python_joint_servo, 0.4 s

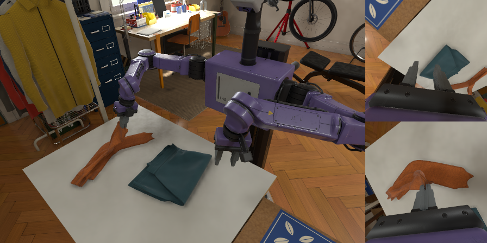R joints 99 78 86 119 -67 -113 -3, 474 -377 932, 21 -23 -95, -95 16 -25, 3. L joints 110 51 90 107 -31 -113 -46, 460 158 1033, 0 -17 -99, 63 -77 13, 40. Torso joints 681. Base. Camera 904 400 1567, -58 -54 -60, -65 76 -5
right.servo_j([1.723, 1.367, 1.507, 2.074, -1.174, -1.970, -0.045])
right.gripper.move(0.003)
left.servo_j([1.920, 0.898, 1.569, 1.873, -0.532, -1.979, -0.795])
left.gripper.move(0.040)
torso.move(0.681)
base.move(0.000, 0.000, 0.000)

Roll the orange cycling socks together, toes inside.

right.servo_j([1.699, 1.427, 1.474, 2.123, -1.155, -1.920, 0.021])
right.gripper.move(0.000)
